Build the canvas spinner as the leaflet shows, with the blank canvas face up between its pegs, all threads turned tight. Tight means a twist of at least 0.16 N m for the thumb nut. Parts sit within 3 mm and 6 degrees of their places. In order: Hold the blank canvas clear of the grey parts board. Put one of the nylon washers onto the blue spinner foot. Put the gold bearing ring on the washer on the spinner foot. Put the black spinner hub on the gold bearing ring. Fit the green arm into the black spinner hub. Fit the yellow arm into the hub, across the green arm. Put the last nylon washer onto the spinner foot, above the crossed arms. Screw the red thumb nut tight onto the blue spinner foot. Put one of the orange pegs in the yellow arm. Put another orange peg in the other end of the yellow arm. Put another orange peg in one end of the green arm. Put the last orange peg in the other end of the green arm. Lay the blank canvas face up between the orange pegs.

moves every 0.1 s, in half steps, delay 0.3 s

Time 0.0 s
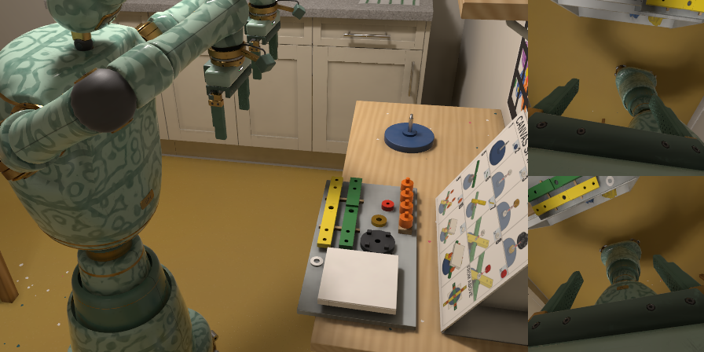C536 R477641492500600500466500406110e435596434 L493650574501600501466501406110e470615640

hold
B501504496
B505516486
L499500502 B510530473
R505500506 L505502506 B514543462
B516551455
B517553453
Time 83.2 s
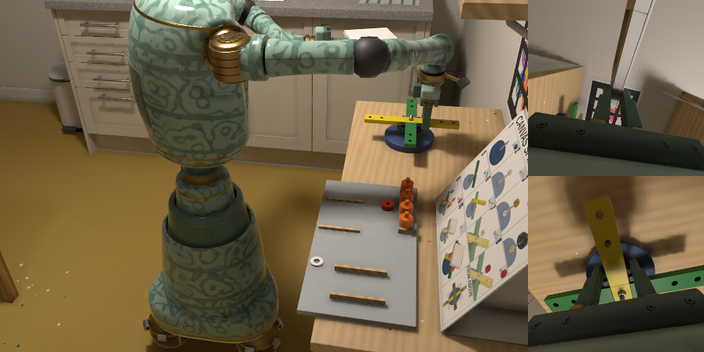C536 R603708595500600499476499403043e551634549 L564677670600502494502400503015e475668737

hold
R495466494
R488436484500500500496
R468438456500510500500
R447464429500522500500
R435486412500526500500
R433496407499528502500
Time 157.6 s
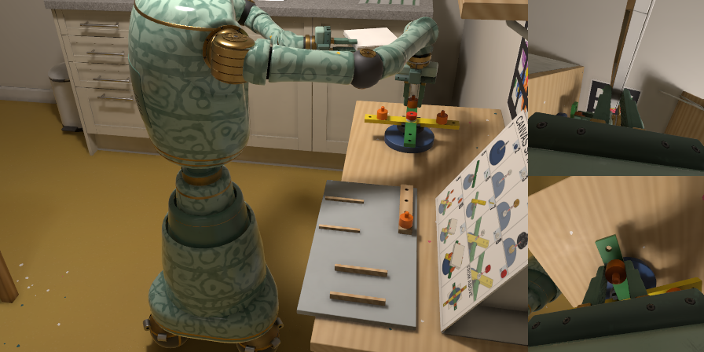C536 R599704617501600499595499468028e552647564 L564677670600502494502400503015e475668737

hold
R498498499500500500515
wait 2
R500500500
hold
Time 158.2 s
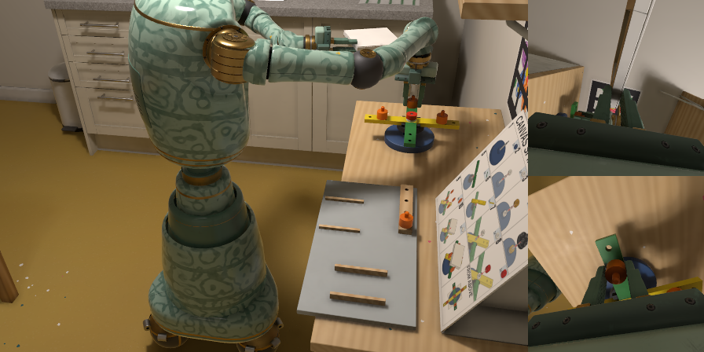C536 R599704617501600499595499468043e552648563 L564677670600502494502400503015e475668737

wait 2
R497462495
R493430483
R485434447
R476464409500502500500
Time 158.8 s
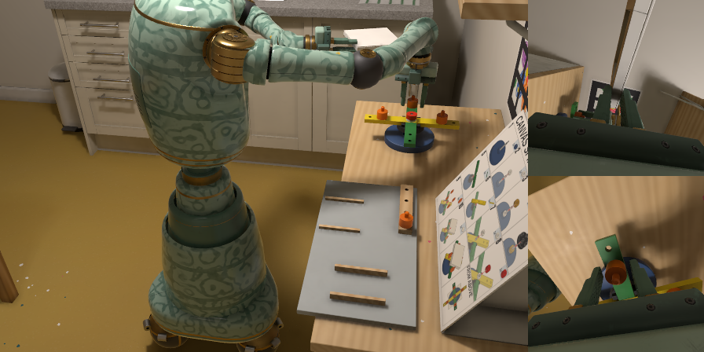C536 R599704617500600499595499468043e552648563 L564677670600502494502400503015e475668737

R473486387
R470494382499504502500
R469500385
R468500387499502502500
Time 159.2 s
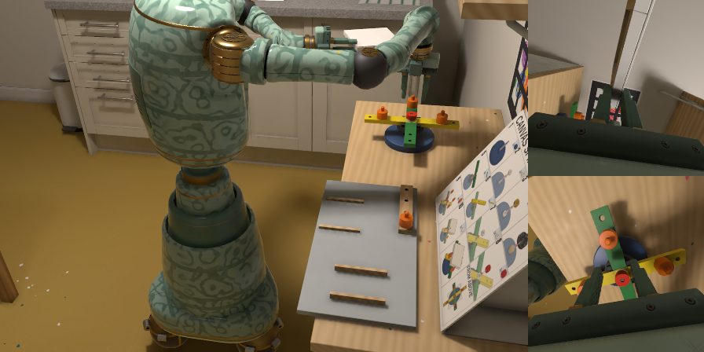C536 R596693604501600499594498467043e552642551 L564677670600502494502400503015e475668738

R470500383499502502500
R470500383
R470500383502504501500
R470500383
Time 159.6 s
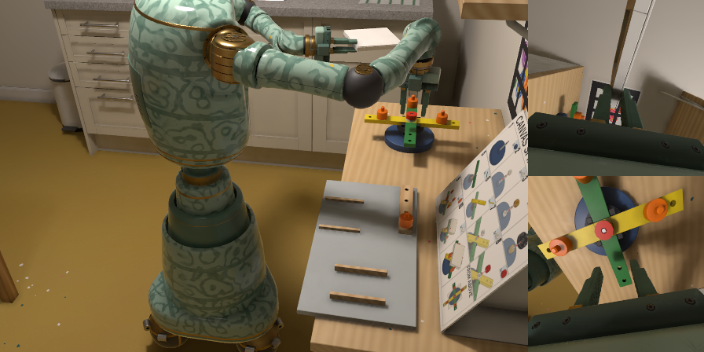C536 R591693584501600499594499466043e545642529 L564677670600502494502400503015e475668738

R470500383
R471500386499502502500
R471502386
R469500385500504500500
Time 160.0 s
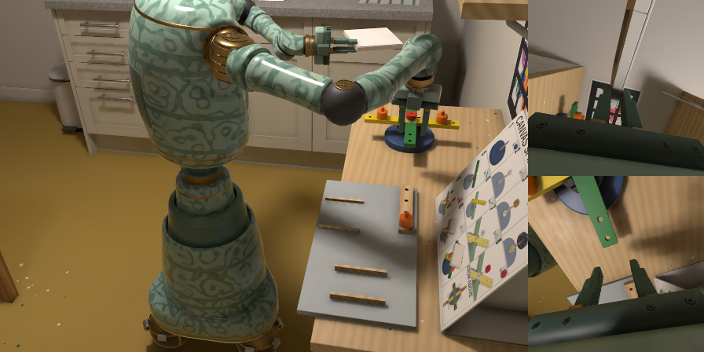C536 R584693557501600500593499464043e533641510 L564677670600502494502400503015e475668738

R469500385
R469500385
R473500387499502502500
R472500388499504502500
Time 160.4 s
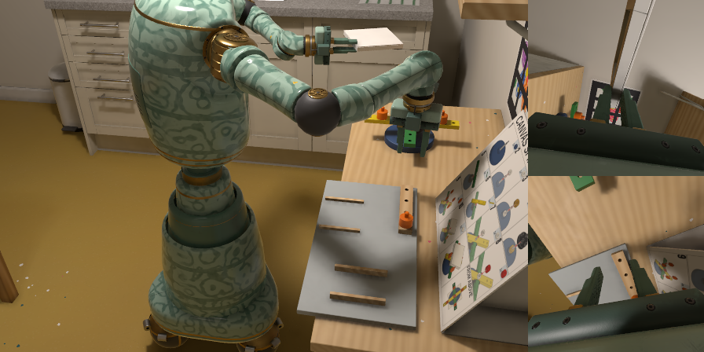C536 R578693533501600500593500462043e518639497 L564677670600502494502400503015e475668738

R473512393
R474526402498502499500
R482544431
R489554461
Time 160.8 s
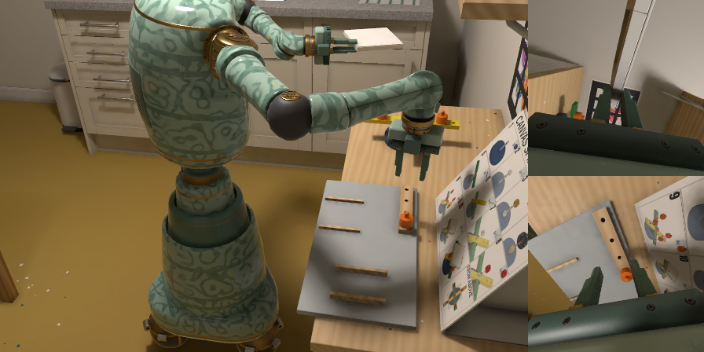C536 R573693513500600500592500461043e505636489 L564677670600502494502400503015e475668738

R497538484
R499514497
hold
hold
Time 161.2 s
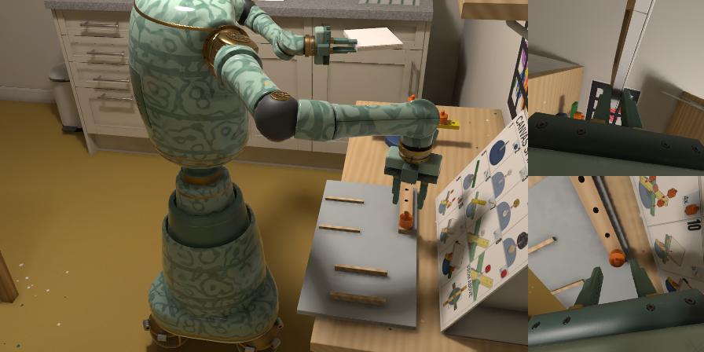C536 R569702497499600500592500460043e499635487 L564677670600502494502400503015e475668738

R500516500
R500532500501502498500
R500542500
R500540500
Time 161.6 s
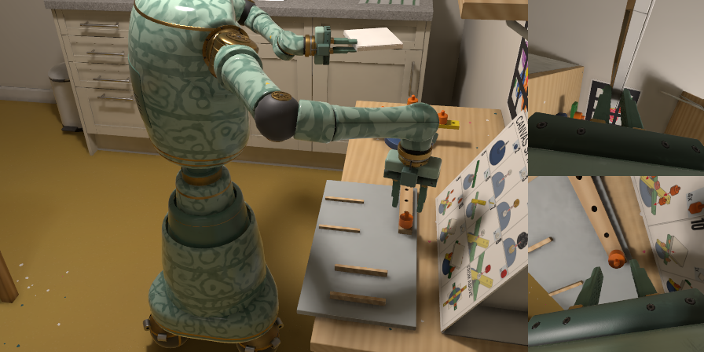C536 R569703497500600500592500460043e499635487 L564677670600502494502400503015e475668737

R498536499
R500528500
R499516502
hold
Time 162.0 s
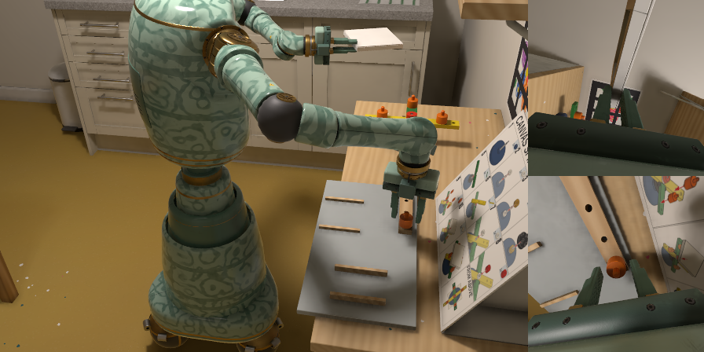C536 R569712497500600500591500459043e500636488 L564677670600502494502400503015e475668737

R498498499
R498498499500500500475
hold
hold
